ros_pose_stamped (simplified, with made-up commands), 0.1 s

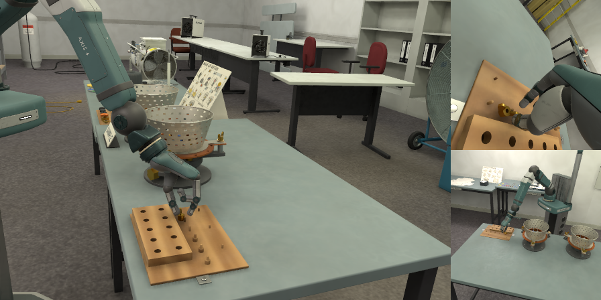R 646 104 32, 13 -16 -98, 92 39 6, 6, tips 15 32 124, 16 62 126, 6 44 74. Base. Camera 1071 -599 459, -40 86 -32, 90 44 5
pose: {position: {x: 0.6464, y: 0.1035, z: 0.0324}, orientation: {x: 0.551, y: 0.828, z: -0.029, w: 0.099}}
gripper: {position: 0.0059}
thumb: {thumb_x: 0.0149, thumb_y: 0.0318, thumb_z: 0.1240}
index: {index_x: 0.0157, index_y: 0.0618, index_z: 0.1256}
middle: {middle_x: 0.0063, middle_y: 0.0436, middle_z: 0.0743}
base: {forward: 0.0000, left: 0.0000, turn_left: 0.000}

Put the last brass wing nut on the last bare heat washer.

pose: {position: {x: 0.6472, y: 0.1047, z: 0.0293}, orientation: {x: 0.550, y: 0.829, z: -0.027, w: 0.099}}
gripper: {position: 0.0060}
thumb: {thumb_x: 0.0152, thumb_y: 0.0313, thumb_z: 0.1245}
index: {index_x: 0.0157, index_y: 0.0620, index_z: 0.1256}
middle: {middle_x: 0.0063, middle_y: 0.0436, middle_z: 0.0744}
base: {forward: 0.0001, left: 0.0000, turn_left: 0.000}
